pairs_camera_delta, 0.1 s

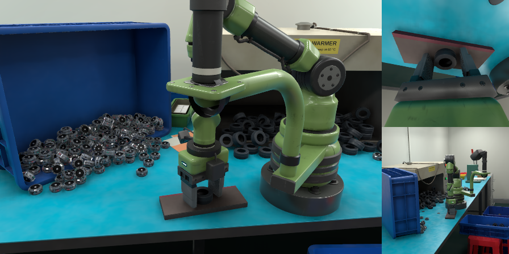R 25 143 638, -1 93 36, 81 -21 55, 58. Camera 374, 1 -93 -36

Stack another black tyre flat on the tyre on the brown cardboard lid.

position x=+0 y=-30 z=-3 rotation rx=+0.0 ry=+1.6 rz=+0.6
